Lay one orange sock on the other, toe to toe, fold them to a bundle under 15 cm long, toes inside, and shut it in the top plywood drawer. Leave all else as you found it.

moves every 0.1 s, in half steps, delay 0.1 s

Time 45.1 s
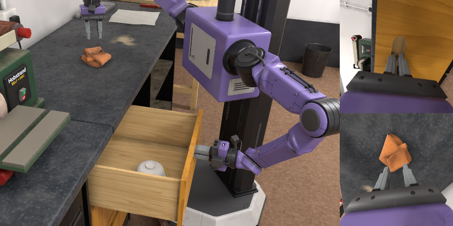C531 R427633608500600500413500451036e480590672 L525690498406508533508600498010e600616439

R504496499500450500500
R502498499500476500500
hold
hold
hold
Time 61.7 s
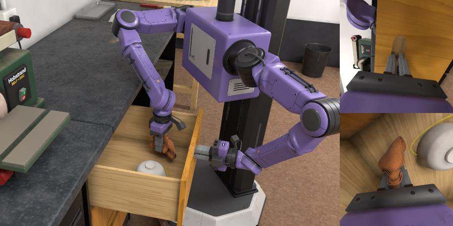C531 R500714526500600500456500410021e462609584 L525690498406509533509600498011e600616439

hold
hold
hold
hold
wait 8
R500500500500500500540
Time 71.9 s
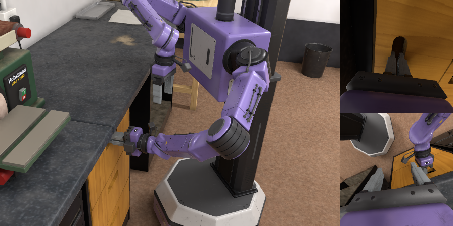C531 R500655526500600500456500410075e464579599 L451690513406509532509600498010e543636441

hold
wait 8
L493498498497502497490
L495498498
L499500498497502497500
L506502498
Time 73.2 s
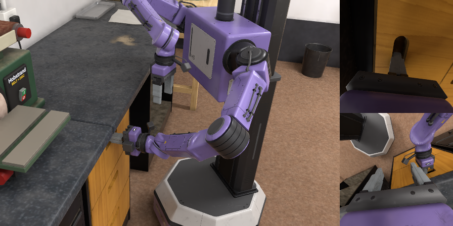C531 R500655526500600500456500410075e464579599 L450690513406510533509600497000e542635440

L519498493
L536496488
L562494478
L576492475
L562494478
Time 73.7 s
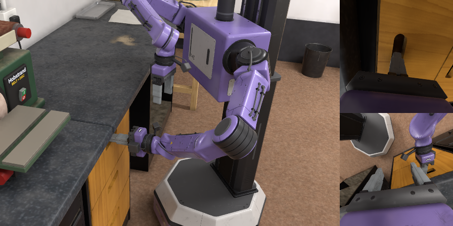C531 R500655526500600500456500410075e464580599 L459689510406511533510599496000e550633437

hold
L511498496
hold
hold
hold
L534496489500500500540
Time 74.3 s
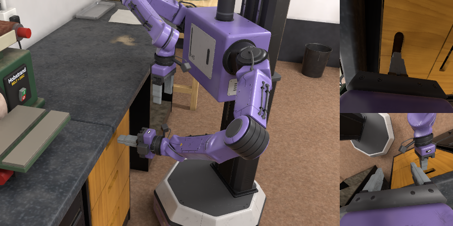C531 R500655526500600500456500410075e464579599 L463689508406510533510599496000e554632436

L564492477500500500540
L570492477500500500540
L550494485500500500520
L525498492
hold
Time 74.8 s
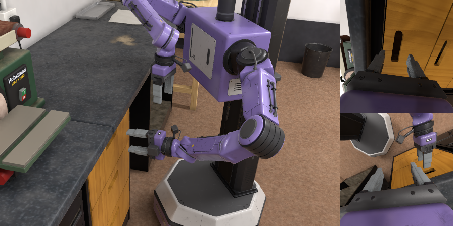C531 R500655526500600500456500410075e464579599 L473688505406511533510599496060e563629434

hold
hold
hold
hold
hold
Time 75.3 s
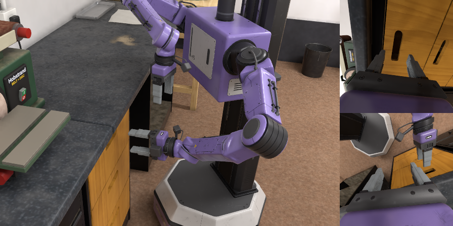C531 R500655526500600500456500410075e464579599 L474688504406511533510599496060e564629434

hold
hold
hold
hold
hold
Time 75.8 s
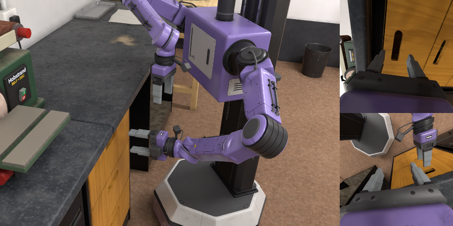C531 R500655526500600500456500410075e464579599 L474688504406511533510599496060e564629434

done
